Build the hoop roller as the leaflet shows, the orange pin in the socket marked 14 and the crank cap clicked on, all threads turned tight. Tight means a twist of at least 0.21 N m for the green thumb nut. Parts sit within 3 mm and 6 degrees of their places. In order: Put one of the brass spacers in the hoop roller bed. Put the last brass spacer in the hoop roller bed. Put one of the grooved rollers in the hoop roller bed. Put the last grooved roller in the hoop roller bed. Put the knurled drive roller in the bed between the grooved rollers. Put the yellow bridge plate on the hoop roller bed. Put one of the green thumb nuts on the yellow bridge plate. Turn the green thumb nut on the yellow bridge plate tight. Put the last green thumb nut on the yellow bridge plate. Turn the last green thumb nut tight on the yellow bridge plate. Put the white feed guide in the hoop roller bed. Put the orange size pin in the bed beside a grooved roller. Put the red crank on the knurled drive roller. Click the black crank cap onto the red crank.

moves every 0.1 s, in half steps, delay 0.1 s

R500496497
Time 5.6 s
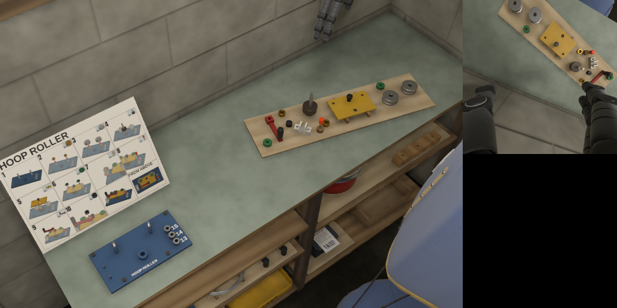C552 R581782608499600500444500417152t500408677i515590678m485590678e683657586

B500502499
B499509496
B499519492
B498528488
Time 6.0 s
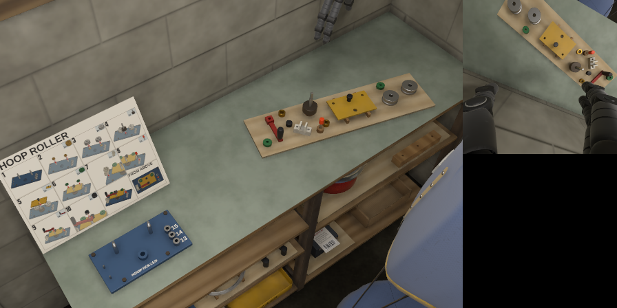C552 R581782607499600500443499418152t500408677i515590678m485590678e683657585

B498536484
B498544481
B497552477
B497559474
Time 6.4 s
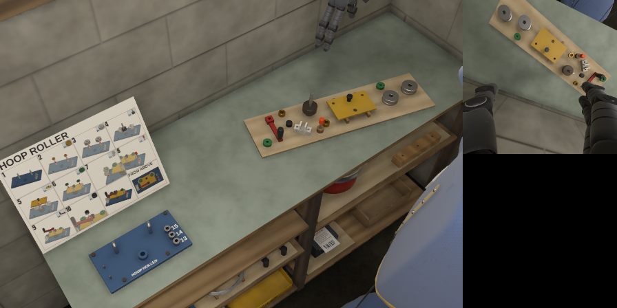C552 R582782596499600500439500420152t500408677i515590678m485590678e682657571

B497564472
B497568471
B496571470
R500498497 B496572469
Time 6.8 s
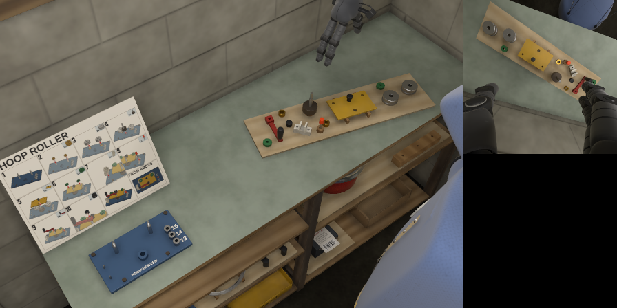C552 R582782578499600500433500426152t500408677i515590678m485590678e680657546

B497573468
B497572469
B497569470
B497565472
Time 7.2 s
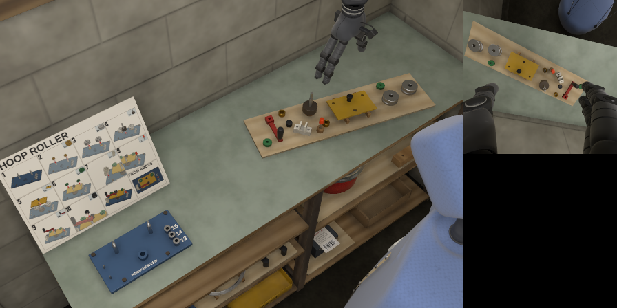C552 R580782558499600500427500432152t500408677i515590678m485590678e675657517

B497560474
B497554477
B497547480
B498540483
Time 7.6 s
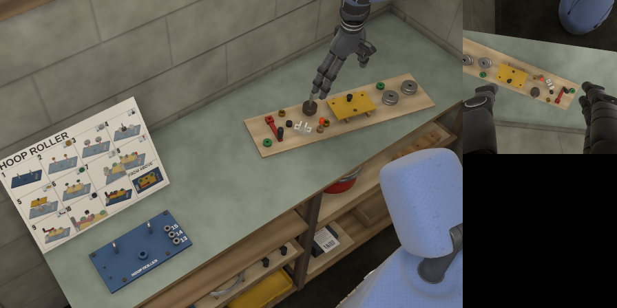C552 R578782542499600500422500438152t500408677i515590678m485590678e669657493

B498530487
B499521490
B499511495
hold
